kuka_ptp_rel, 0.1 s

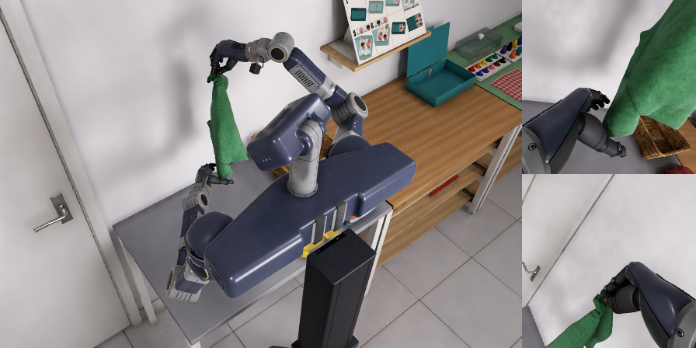R joints 42 88 -47 85 78 -63 3, 616 -142 1503, 44 31 -85, 69 48 53, 0, tips 14 39 125, 22 49 125, 2 47 126, -12 47 122, -28 49 109. L joints 10 29 -52 65 50 -19 43, 584 -111 1080, 7 -88 -46, -100 -8 1, 89, tips 15 5 125, 21 -99 125, 4 -99 125, -13 -99 121, -27 -98 106. Torso joints 819. Base. Camera -496 506 2389, 55 -41 -73, -60 -80 0

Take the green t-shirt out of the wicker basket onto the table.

R: GRIP(0.3)
L: GRIP(79.5)
L: SET_index({index_x 0.0, index_y 1.2, index_z 0.0})
L: SET_middle({middle_x 0.0, middle_y 1.0, middle_z 0.0})
L: SET_ring({ring_x 0.0, ring_y 1.1, ring_z 0.0})
L: SET_little({little_x 0.0, little_y 1.1, little_z 0.3})
